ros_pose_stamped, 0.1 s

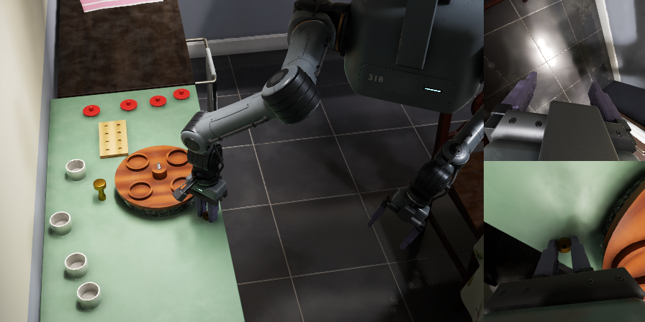R 336 -417 874, 0 0 -100, -24 -97 0, 25. L 161 34 789, 26 -38 -89, -15 -92 35, 94. Base. Camera 1464 86 2193, -69 -25 -68, -34 94 0
right_pose: {position: {x: 0.3360, y: -0.4165, z: 0.8738}, orientation: {x: 0.992, y: -0.123, z: 0.001, w: 0.000}}
right_gripper: {position: 0.0249}
left_pose: {position: {x: 0.1613, y: 0.0341, z: 0.7889}, orientation: {x: 0.970, y: -0.050, z: 0.146, w: 0.190}}
left_gripper: {position: 0.0940}
base: {forward: 0.0000, left: 0.0000, turn_left: 0.000}

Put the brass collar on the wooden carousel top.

right_pose: {position: {x: 0.3360, y: -0.4166, z: 0.8828}, orientation: {x: 0.992, y: -0.123, z: 0.001, w: 0.000}}
right_gripper: {position: 0.0185}
left_pose: {position: {x: 0.1616, y: 0.0343, z: 0.7888}, orientation: {x: 0.970, y: -0.050, z: 0.146, w: 0.190}}
